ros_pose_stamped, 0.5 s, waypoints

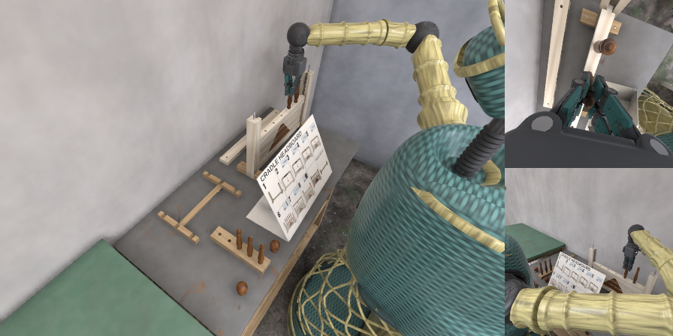R 679 -329 291, 0 0 -100, -100 -8 0, 10. Base. Camera 163 591 919, 42 -53 -74, -78 -63 2
pose: {position: {x: 0.6791, y: -0.3289, z: 0.2906}, orientation: {x: 0.734, y: -0.679, z: -0.001, w: 0.002}}
gripper: {position: 0.0101}
base: {forward: 0.0000, left: 0.0000, turn_left: 0.000}

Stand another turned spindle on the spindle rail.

pose: {position: {x: 0.6789, y: -0.3295, z: 0.2851}, orientation: {x: 0.734, y: -0.679, z: -0.001, w: 0.001}}
gripper: {position: 0.0002}
